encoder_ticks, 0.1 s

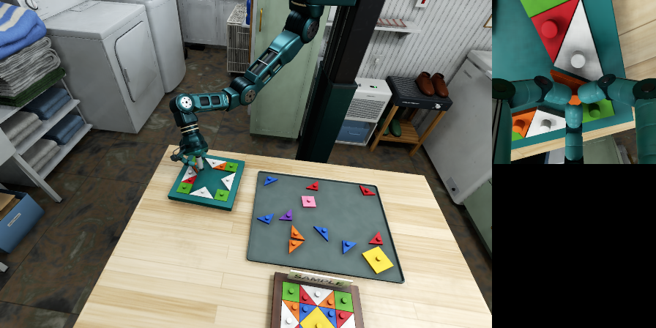R joints -38 51 55 39 -95 109, 480 403 38, 0 0 -100, 45 -89 0, 9, tips 0 -12 135, 12 7 136, -11 6 136. Torso joints 603. Base. Camera 324 1042 732, -4 -69 -73, -100 1 4
1613,2632,2669,2495,965,3285,9,0,-12,135,12,7,136,-11,6,136,603,0,0,2048

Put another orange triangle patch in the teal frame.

1613,2629,2658,2494,976,3277,0,0,1,126,-6,-3,120,7,-5,120,603,0,0,2048
